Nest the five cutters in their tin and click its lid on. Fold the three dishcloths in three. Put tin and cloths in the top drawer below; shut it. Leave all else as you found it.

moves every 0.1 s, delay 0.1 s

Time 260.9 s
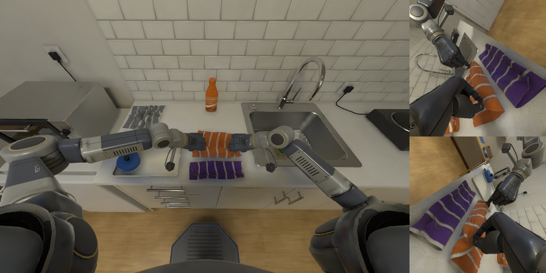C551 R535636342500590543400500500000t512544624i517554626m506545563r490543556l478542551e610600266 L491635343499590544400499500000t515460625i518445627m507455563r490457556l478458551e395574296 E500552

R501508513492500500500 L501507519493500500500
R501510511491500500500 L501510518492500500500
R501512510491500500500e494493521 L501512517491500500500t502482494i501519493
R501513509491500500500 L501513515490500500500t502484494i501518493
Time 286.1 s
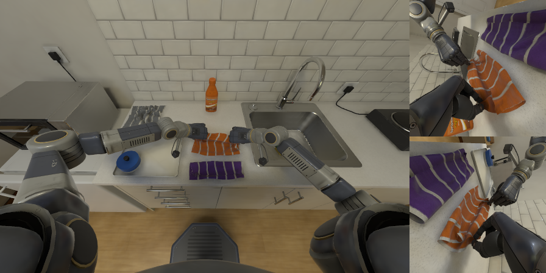C551 R538640360505579561400501507000t515539623i517554625m507545563r490543556l478542550e607603267 L493639365503579561400499506000t515461624i518447626m507455563r490457556l478458551e401577300 E500552

R498509480511499499500 L496510481511499500500
R497511482510499500500 L496511483510499500500
R498513484508499500500 L497513485508499500500
R499514487506499500500 L498514487506499500500
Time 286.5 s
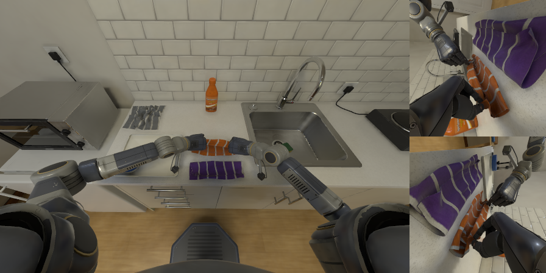C551 R537643353505569573400501506000t515539623i517554625m507545563r490543556l478542550e605609252 L493643357503569572400500505000t515461624i518447626m507455563r490457556l478458551e397595286 E500552

R499512491503500500500 L499512491504500500500
R499508494501500499500t501508497i501493497 L499508495
R500504497t501507498i501494498 L499504497
R500501498500500500500
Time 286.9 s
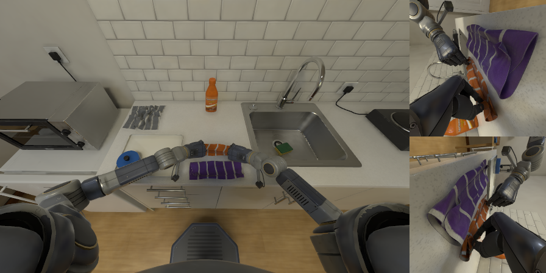C551 R536648348504562578400501505000t515539623i517554625m507545563r490543556l478542550e604611246 L492648353503563578400500504000t515461624i518447626m507455563r490457556l478458551e398604277 E500552

Rt501506498
hold
Ri501493497
R501499501 L500499501
R501496504499500500500 L500497504
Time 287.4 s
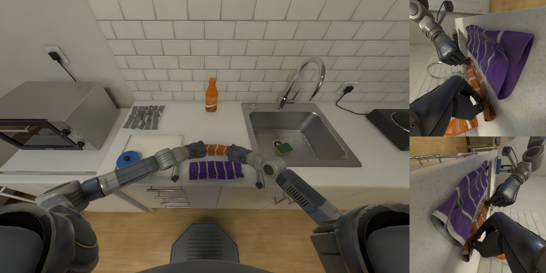C551 R537649348504562578400501505000t515540623i517555625m507545563r490543556l478542550e604611245 L492649353503563578400500504000t515461624i518447626m507455563r490457556l478458551e398604277 E500552

R501493508498500500500 L499493508498500500500
R501490513497500500500 L499490513497500501500
R501488517497500500500 L500488516496500501500
R501488518496500500500 L501488518495500500500t502486495i502518493
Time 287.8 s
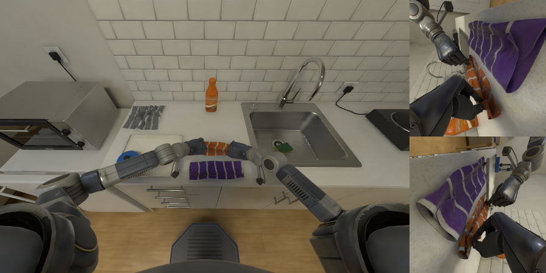C551 R537646352504565576400501505000t515540623i517555625m507545563r490543556l478542550e605610251 L492646357503565576400499504000t515461624i518447626m507455563r490457556l478458551e398599283 E500552

R502489518494500500500t501508498i501490497 L501489518494500500500t501488496i501516494
R503491519493500501500t501506499i501492498 L501490518494500500500t502486495i503518493
R502493519493501501500t501506498 L502493518493500500500t503487496i503516494
R502496519492501500500t501508497i501490496 L502496518492500501500t503484495i504518493
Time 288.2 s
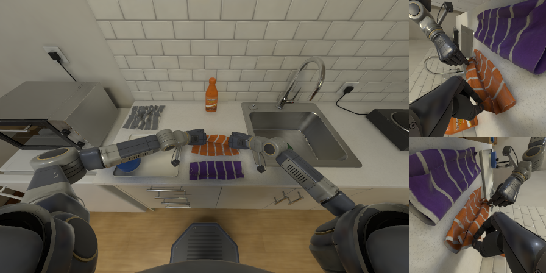C551 R538642360503571570400500504000t515540624i516555625m507545563r490543556l478542550e606606262 L493642365503571570400499505000t514462625i516448626m507455563r490457556l478458551e399584296 E500552

R502498517492501500500t501507498i501491497 L501496518492500501500t503481493i504521491e517458526
R502499513494501500500 L500498515494500500500t503484494i504518492
R501499508497500500500 L501499508496500500500t503482493i504521491
R500499502499500500500t502509497i502489496 L500500501t503480492i504523490
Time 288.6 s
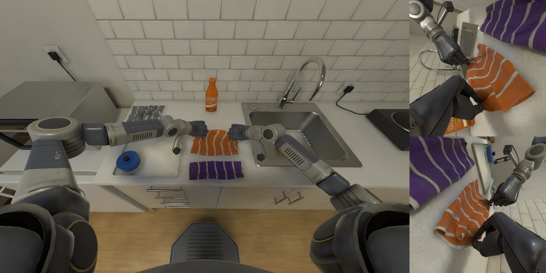C551 R538641367504579561400501506000t515540624i516555625m507545563r490543556l478542550e606601273 L493641373502579562400499505000t514462625i516447626m507455563r490457556l478458551e405568306 E500552

R500499499t502510496i502488495 Lt504479492i505524489
R500499499500500500500t501507498i501491497 L499499498500500499500t502486495i503517493
Lt502488496i502515494
hold
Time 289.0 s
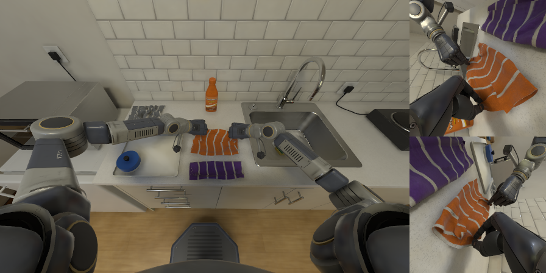C551 R539641369504580560400501506000t515541624i516555625m507545563r490543556l478542550e606600275 L493641373502580560400499505000t514462624i517448626m507455563r490457556l478458551e406569307 E500552

L500500499
hold
R499500496502500500500i502490497 L499499497502500501500
R498500493504500500500 L498499494504500500500e499491501
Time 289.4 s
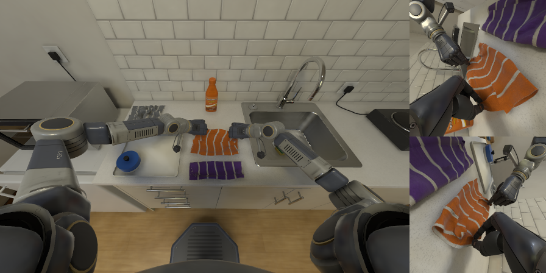C551 R539641369504580560400501506000t514541624i516555625m507545563r490543556l478542550e606600275 L493641373503580560400500505000t514461624i516447626m507455563r490457556l478458551e406569307 E500552

R498499491507500499500t502508497 L497500489506500500500e492502494
R496499489509499499500 L496501487509500500500e486523485
R495500487510499499500 L496501486510499499500e484540476
R495502486511500499500t501508497 L495501485512499499500
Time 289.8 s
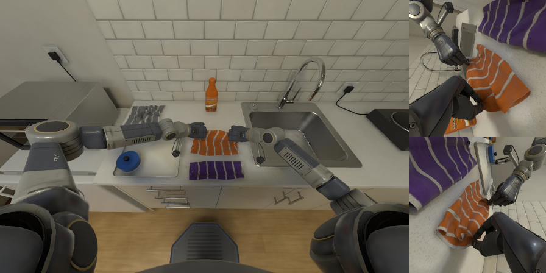C551 R537641366504574568400501505000t515540624i517555626m507545563r490543556l478542550e605604269 L492641370502574567400499505000t514461624i516447626m507455563r490457556l478458551e402572303 E500552

R495504484513500499500 L494503484514500500500
R495506482513500500500 L495505483514500500500
R496506483513500500500 L496506484513500500500
R497505487510500499500 L497505487511500500500
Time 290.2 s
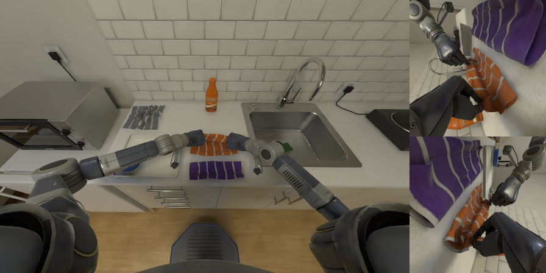C551 R536643360504560580400500505000t515540624i517555626m507545563r490543556l478542550e603611256 L490642364503560580400499504000t514461624i516447626m507455563r490457556l478458551e398595286 E500552

R498503491506500499500 L498504491507500500500
R499502496503500500500 L499502496503500500500
L499501499
hold
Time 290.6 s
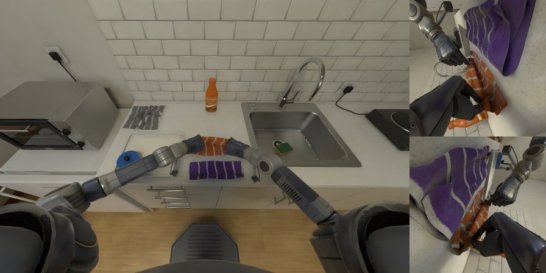C551 R534644356505550586400500505000t515540624i517555626m507545563r490543556l478542550e602613249 L490643361503551586400499504000t514461624i516447626m507455563r490457556l478458551e399605276 E500552

hold
R500499498
R500500497 L500500498
R500502497498500500500 L500501497498500500500
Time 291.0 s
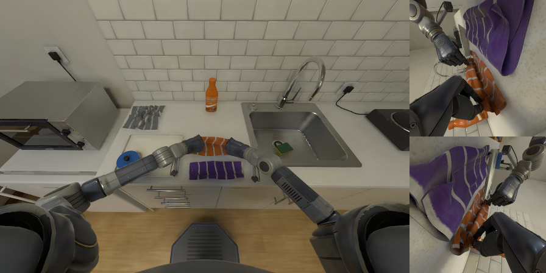C551 R534644356505550586400500505000t515540624i517555626m507545563r490543556l478542550e602613249 L489644361503551586400499504000t514461624i516447626m507455563r490457556l478458551e399605275 E500552

R500504495495500500500 L499504495495500500500
R500506493493500500500 L499507493493500500500
R500507493492500500500 L500508493492500501500
R500508494493500500500 L500509493493500501500
